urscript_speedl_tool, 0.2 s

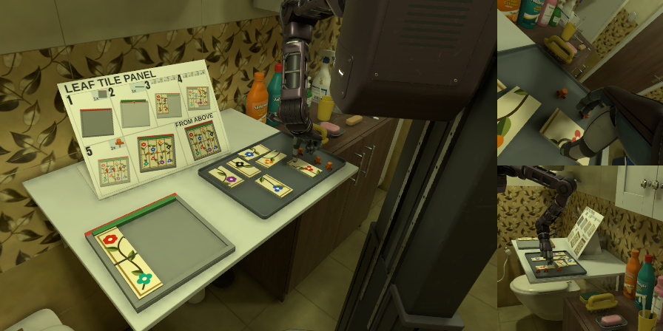R 191 529 873, 0 100 0, 70 0 72, 56, tips 13 5 105, 20 73 105, 5 74 105, -9 34 55, -18 33 50. Base. Camera 577, 3 55 83, 100 -5 0

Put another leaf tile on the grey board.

speedl(in_tool([0.003, 0.003, -0.003, 0.00, 0.00, 0.00]), a=5)
rq_move(78)
set_thumb([0.000, 0.000, 0.000])
set_index([0.000, 0.000, 0.000])
set_middle([0.000, 0.000, 0.000])
set_ring([0.000, 0.000, 0.000])
set_little([0.000, 0.000, 0.000])
set_base([0.000, 0.000, 0.00])
